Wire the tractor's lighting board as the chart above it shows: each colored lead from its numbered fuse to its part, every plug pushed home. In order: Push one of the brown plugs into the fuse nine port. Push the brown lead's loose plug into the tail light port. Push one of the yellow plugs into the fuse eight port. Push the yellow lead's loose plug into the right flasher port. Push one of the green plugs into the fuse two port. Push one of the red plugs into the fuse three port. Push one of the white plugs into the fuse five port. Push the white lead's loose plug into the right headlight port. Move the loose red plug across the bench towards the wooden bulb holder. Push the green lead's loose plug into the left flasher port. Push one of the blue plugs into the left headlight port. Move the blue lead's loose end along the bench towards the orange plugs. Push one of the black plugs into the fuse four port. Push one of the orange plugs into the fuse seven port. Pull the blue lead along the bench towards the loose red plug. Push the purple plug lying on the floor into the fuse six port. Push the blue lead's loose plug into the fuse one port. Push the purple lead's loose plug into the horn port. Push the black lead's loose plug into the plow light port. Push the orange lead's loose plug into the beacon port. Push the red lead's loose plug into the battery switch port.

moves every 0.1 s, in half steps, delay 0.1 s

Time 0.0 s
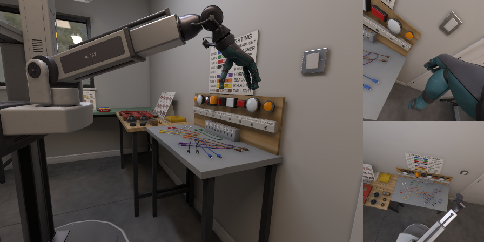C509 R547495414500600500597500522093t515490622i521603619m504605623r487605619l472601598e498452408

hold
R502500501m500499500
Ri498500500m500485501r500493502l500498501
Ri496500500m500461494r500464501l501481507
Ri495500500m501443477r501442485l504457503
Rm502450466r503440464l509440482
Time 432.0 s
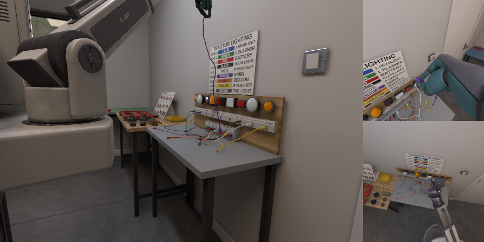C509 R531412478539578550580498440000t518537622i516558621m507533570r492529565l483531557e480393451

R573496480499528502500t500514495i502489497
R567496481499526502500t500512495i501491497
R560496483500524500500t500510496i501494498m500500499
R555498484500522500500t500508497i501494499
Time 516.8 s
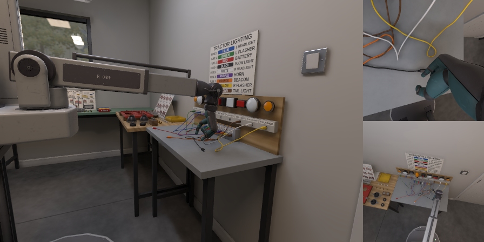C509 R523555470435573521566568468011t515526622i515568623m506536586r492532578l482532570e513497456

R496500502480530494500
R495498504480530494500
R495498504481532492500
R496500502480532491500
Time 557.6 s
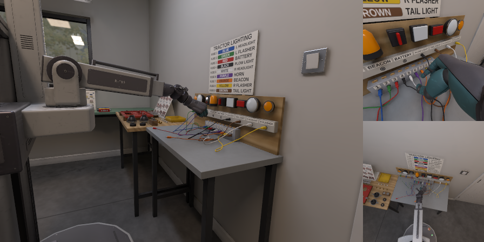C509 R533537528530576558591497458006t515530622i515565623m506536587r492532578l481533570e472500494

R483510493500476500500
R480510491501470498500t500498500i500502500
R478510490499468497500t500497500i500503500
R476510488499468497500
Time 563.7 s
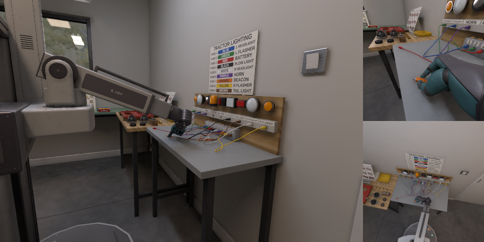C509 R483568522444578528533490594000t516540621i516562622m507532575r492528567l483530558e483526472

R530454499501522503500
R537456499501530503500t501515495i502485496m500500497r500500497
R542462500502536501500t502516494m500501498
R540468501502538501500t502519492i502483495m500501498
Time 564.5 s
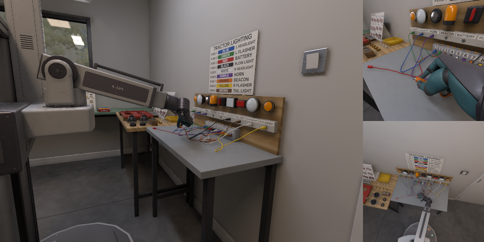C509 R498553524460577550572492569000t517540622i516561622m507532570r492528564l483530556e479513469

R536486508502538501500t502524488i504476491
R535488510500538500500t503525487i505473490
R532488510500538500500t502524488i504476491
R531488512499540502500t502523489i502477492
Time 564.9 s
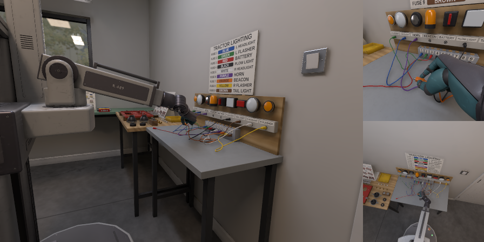C509 R506549526475576560588492547000t517540622i517561622m507532570r492528564l483530556e475510470

R530490513501540503500t502522489i504478492
R529492518502538501500
R527494517500536500500t503520490i495477491
R525494517499536502500t506519491i490486494
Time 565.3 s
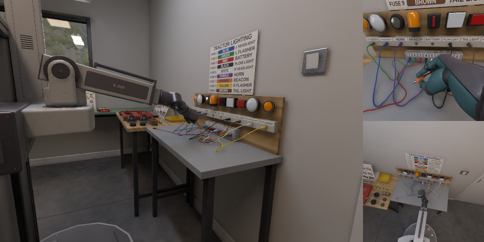C509 R514547529493576565598494517000t515551617i525547618m507533570r492528564l483530556e469508478

R522494518499532502500t500488505i492510503m500503516r499503514l499502514
R520494516500528500500i494509503
R515498510500520500500
hold
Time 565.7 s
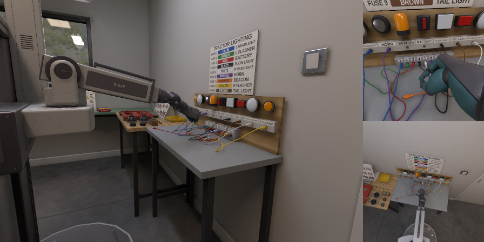C509 R518546532505576565600495497000t514540621i518556621m507535582r492531578l482532569e467507485

Ri499501500
Rl500500501
R502500501500496500500i499500500
R499498502498492499500
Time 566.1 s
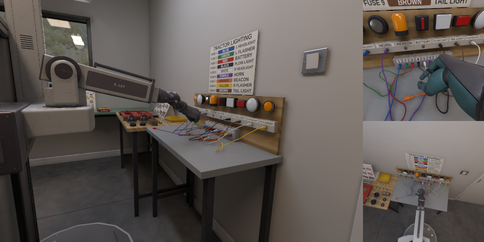C509 R518546532506576565600495497000t515539622i517557621m507536585r491531578l482532570e467507485

R495504504498484499500
R490518508498476496500t500499500i500501500
R489532509498470496500t500496500i499504501
R488544511498468496500t500493500i499507501
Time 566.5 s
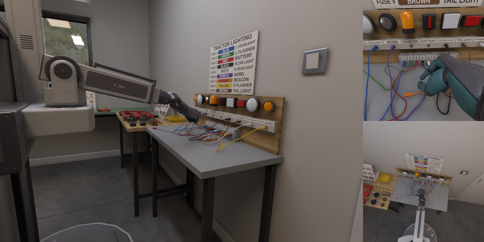C509 R516548534499577564599493511000t515538622i517557621m507536586r491531578l482532570e469508484

R489548509498470496500t500490500i499509501
R491552506498474496500t500492500i499508501
R495546504498482496500
R499536502498490499500
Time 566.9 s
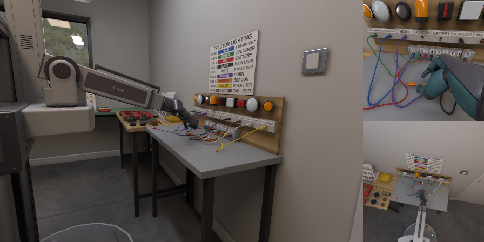C509 R513559535488578562595490531008t515528622i515567623m507536586r491531578l482532570e473516482

R500522500
R502510501
hold
hold
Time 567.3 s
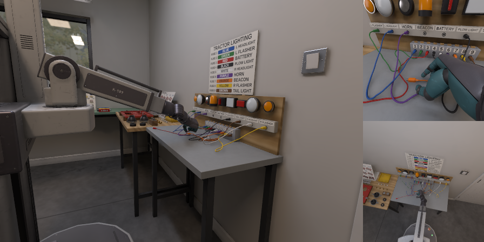C509 R513563536487578561594490533010t515527622i515568623m507536586r491531578l482532570e474521482

R502500501500498500500
R504504519500494500500
R505508538500492500500t500502500i500497499
R506518543500490500500t500505500i500494499
R505524535500488500500i500496499
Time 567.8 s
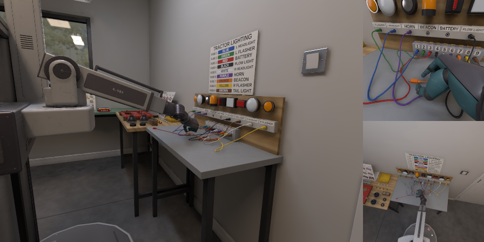C509 R513564541484578560592490537008t515528622i515566623m507536586r491531578l482532570e477523487

R504530522t500504500i500501500
R502528511t500504500i500502500
R502520504t500504500i500502501
R502508501t500504500
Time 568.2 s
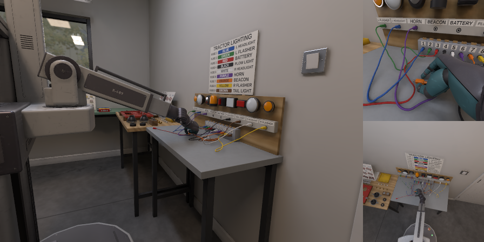C509 R513569545482578559590490541003t515533622i515565622m507536586r491531578l482532570e479527489

R502506501
R502506501t498503500i500497499
R502504501i500495499
Ri500498500
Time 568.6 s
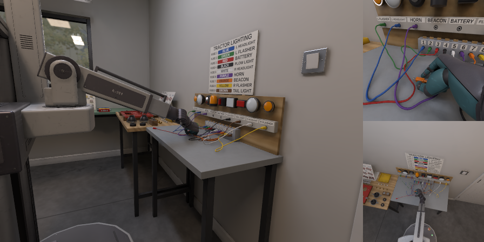C509 R513570545482578560590490541000t518538622i516564622m507536586r491531578l482532570e479527489

Rt497498500i499505501
Rt498512495i501492498m500500499r500499498l501500499
Rt501525488i504475492m500498496r500499496l501499496
Rt503533481i507466486m500498496l502499496
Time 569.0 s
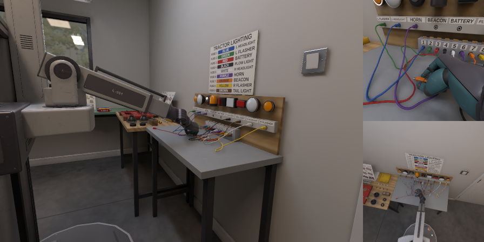C509 R513570545482578559590490541000t517541620i516563622m507536586r491531578l482532570e479527489

Ri506467486m500498496r500499496l502499496
Rt502526486i505472490m500498496r500499496l502500496
R503496495t500518491i503481494m500498496r500499496l501500496
R507488486t499513495i502486497m500498496r500499496l501499496
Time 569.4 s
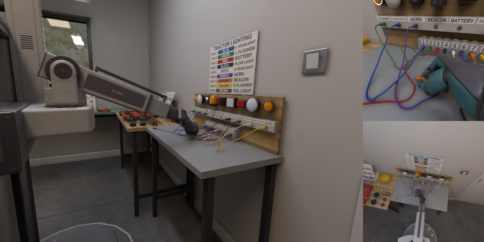C509 R513570545482578560591490541000t518542620i516562622m507535583r492530574l483531565e479528489

R513472475500502500500t499515494i502485496m500499496r500499496l501499496
R519454462500506500500m500499496r500499496
R524432458501516503500t500515494i502486496m500499496r500499496l500500498
R526414462501528503500t500514495i502487497m500499496r500499496
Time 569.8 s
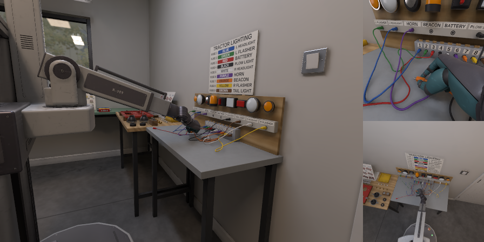C509 R516565540483578560591490540000t517541621i516563622m506534579r492529569l484530559e480523485

R525414474502534501500t500515494i502485496m501499496r500500496l500501499
R522422486502536501500t501519491i503480494m501499496l500501499
R517436497502534501500t502521490i504477493m501499496
R513448506502532501500t502523488i504476492m500499496r500500497
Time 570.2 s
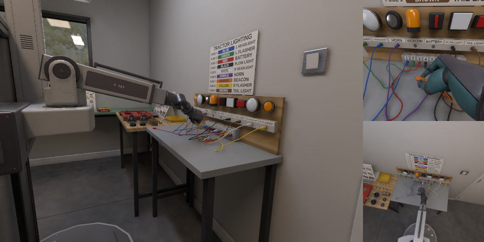C509 R522545534497578563599492515000t517542621i516563622m507533576r492528566l483531557e475505484

R511456512502530501500t503525486i505473490m500499496
R510462514502530501500t503527485i505471489m500500496
R509468516502530501500t502526486i505472490r500501498
R509472518502530501500
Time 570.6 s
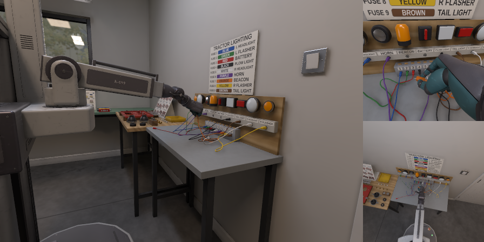C509 R524537536509577563600493495000t517542621i516563622m507532572r492528564l483531557e472500489

R510476524501532503500
R511480527502536504500t503525486i505473490
R511486530503538502500t502524487i504475491
R512490532502540501500t502523488i504476492
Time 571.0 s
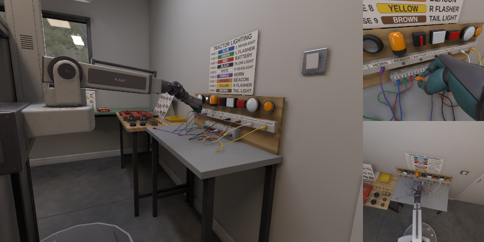C509 R526532540522577560596494472000t516542621i516563622m507533571r492529564l483531556e469495500

R512496535502540501500
R514502536501540503500t505528484i503469487
R516508536501540503500i506470488
R519514535501540503500t506527485
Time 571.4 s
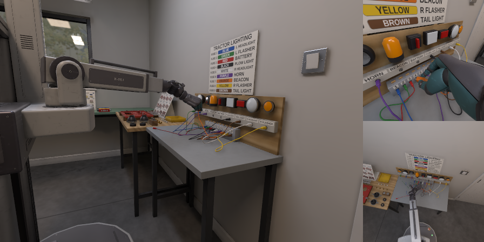C509 R529530547538577552584496445000t515542621i516563622m507533570r492529564l483531556e468494516

R523522538501538503500t506529483i506468487
R525526537501538503500t507531481i507466486
R532528534502538501500
R536530535502536501500
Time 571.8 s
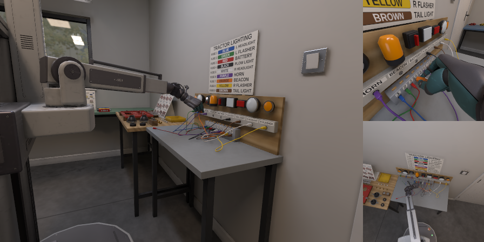C509 R534534554550577540565497424000t515543621i516563622m507533570r492529564l483531556e473497535

R540528530501532503500t505527485i505471489l501500500
R539522525501526503500t503519491i503479494m500499498r499500498l500500499
R533514518501516503500t503511495i502488497
R528508512t503510496i502489498
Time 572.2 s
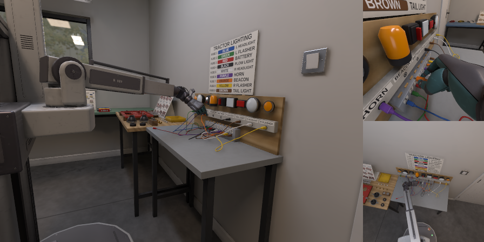C509 R542540561558577527544499410000t516542621i516563622m507532570r492529563l483531556e485502553

R520502506502502501500i501490498l501500501
Rt502511496m500501500
Ri501491498
hold
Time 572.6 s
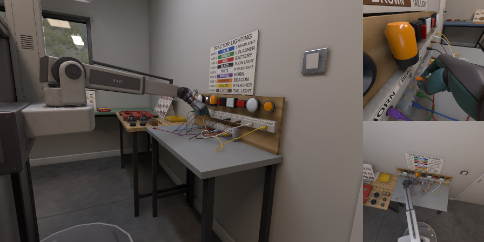C509 R545541563557578526542500409000t517541622i516563622m507533570r492529563l483531555e487502554

hold
hold
hold
R501500498i501489497
hold
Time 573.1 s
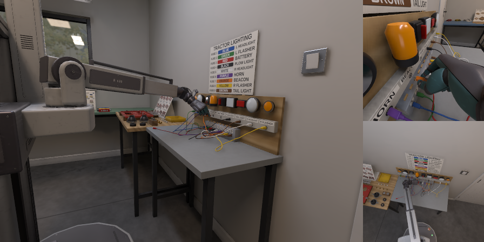C509 R545541563557578526542500409000t517541622i516564622m507533570r492529563l483531555e487502554

hold
R501500498t502514494i502485497l501500502
Rt502515493i503484496
hold
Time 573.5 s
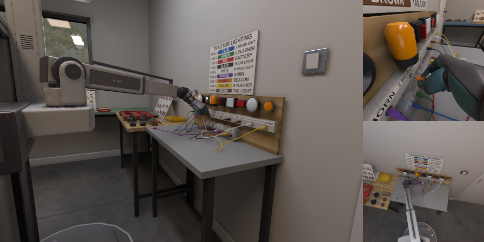C509 R545541562557578526542500409000t517542622i515564622m507533570r492529563l483531556e487502554

Ri502484496r500500499
hold
hold
hold
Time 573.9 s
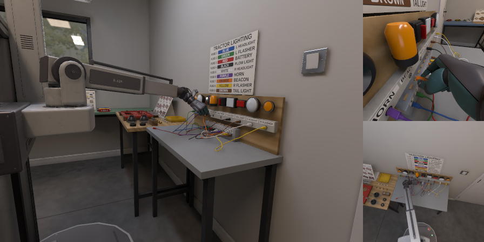C509 R545541562557578526542500409000t517542621i515564622m507533570r492529564l483531556e487502554

Rt501513494i502485496
hold
R509500497t501512495i502486497
R518500498t501513494i502485496
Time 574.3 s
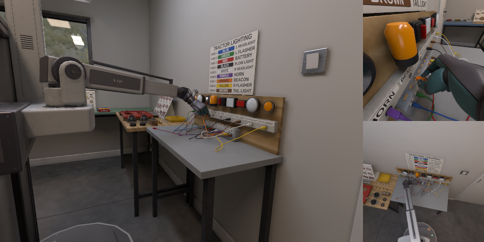C509 R545541562557578526542500409000t517542621i515564622m507533570r492529564l483531556e487502554

R519500501t502514494i503483496
R515500503i502485496
R510498502t501513494
R509498501
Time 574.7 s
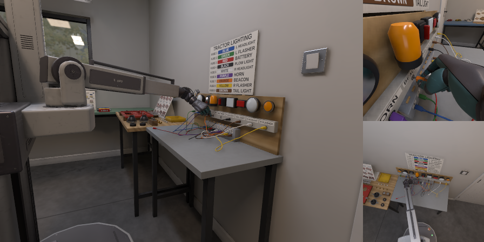C509 R549541563557578526542500409000t517542621i515564622m507533570r492529564l483531556e490502555

Rt502516493i503483496
Rt504521490i504476493
Rt505524487i505472490
Rt505526486i505472490
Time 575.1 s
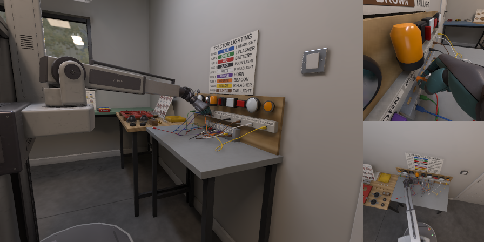C509 R549541563557578526542500409000t516542621i516563622m507533570r492529564l483531556e491502555

Rt505527485
R503502502t505525486i505473491
R505502506t505524487i505474491
R509502508
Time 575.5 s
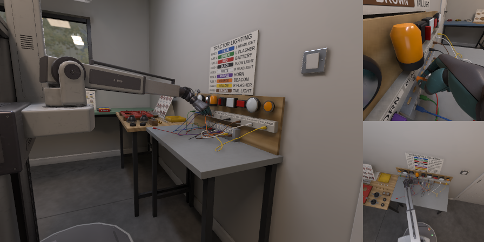C509 R549541563557578526542500409000t516543621i516563622m507533570r492529564l483531556e491502555

R511504508t504523488i504475492
R514504512
R514504515
R515506517
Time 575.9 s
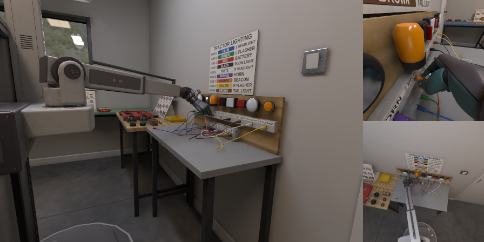C509 R550541564557578526541500409000t515543621i516564622m507533570r492529564l483531556e492502556

R513506516t507523488i504473491
R511506512
R511506508t504524487i505470489
R513506506t504525485i505467488
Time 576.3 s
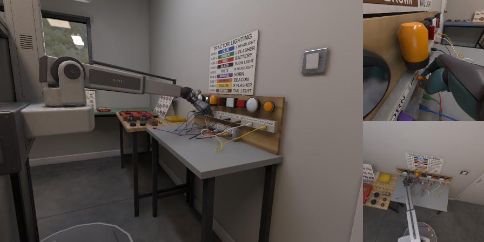C509 R551541565558578525541499409000t515544620i516565623m507533570r492529564l483531556e493502558

R514506505t505526485
Ri506466487
Rt506526485
hold
hold
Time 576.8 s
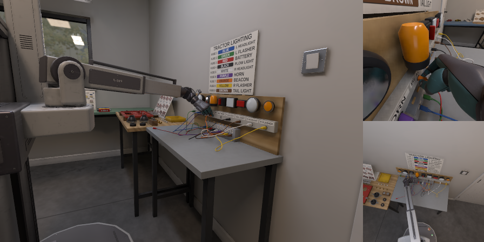C509 R551541565558578526541499409000t513545620i515565623m507533570r492529564l483531556e493502557

R508504503t504515493i503480495r500500499l500500501
R503502502t500501500i500498500m500500499r500500499l500500501
R504502498t500499500i500501500m500501500r499500500l501500500
R503500495i500501500m501500500r499500500l501500500
R504500491t500500499i500501500m500500499r500500499
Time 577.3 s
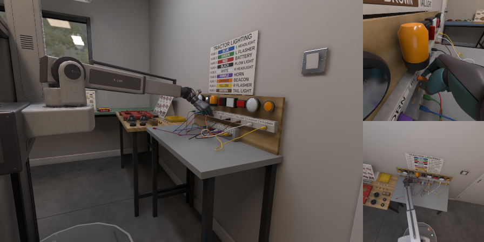C509 R551541565557578526542500409000t513542621i515566623m507533571r492529564l483531556e493502556

R500498490m500500499r500500499
R485488487500496500500t500499499i500503500
R468476487502492501500i500502500
R455474488503484509500i500501500
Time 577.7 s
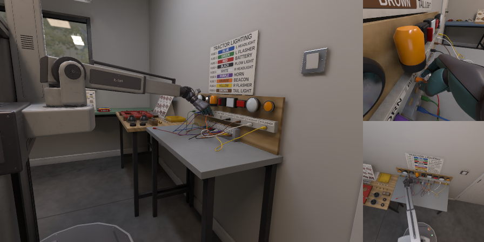C509 R549539563557577527544500410000t513539621i515568623m507533571r492529564l483531556e491501555

R452480491501476516500t501498500i500499500m500500503r500500503l500500502
R453486494502470518500t501489501i500502500m500499507r500499505l500500505
R451490497502468518500t502489501m499501507r499501509l500501510
R450496499502466518500t501491501i500501500m499502510r499501506l500501506
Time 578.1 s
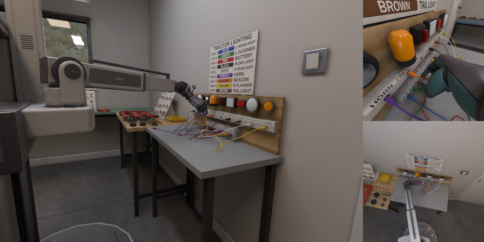C509 R538535562542582538559507419002t514534621i515569623m507533575r492528568l482531559e483494546

R451498500500466517500i500499500r500501505l500500506
R453502501501466516500t500498501m500502507r500501503l500500505
R452504503503466514500m500501503r500501503
R451506505504464512500t500499500m500501503r500501502
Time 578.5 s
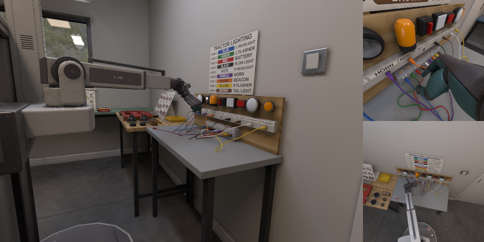C509 R525536563519586547578516439010t515527622i515569623m506535585r492530576l482531568e475489535

R452508506504464512500m500501502r500501502l500501502
R452510506503464509500
R451512505504464508500l500501502
R449512506505462506500
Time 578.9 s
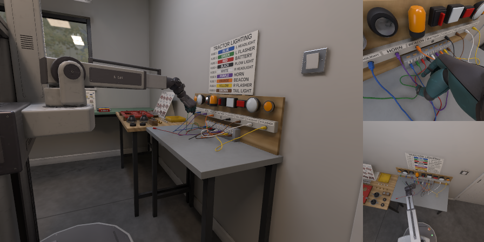C509 R515537564503586551588522459011t515527622i515568623m506536587r492531578l482532569e472489529

R451514507505462506500
R450516509507464505500
R447516510508464503500
R447516510507464500500
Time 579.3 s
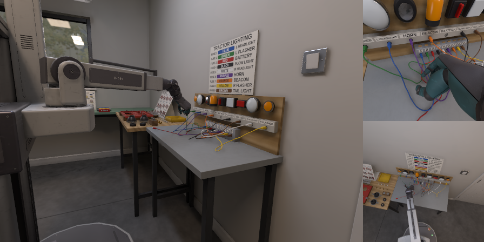C509 R501541566484583553596526488011t515527622i515568623m506536587r492531578l482532570e465492521

R446518511508462498500
R444522510510464500500
R444522510511464498500
R442522511511464495500
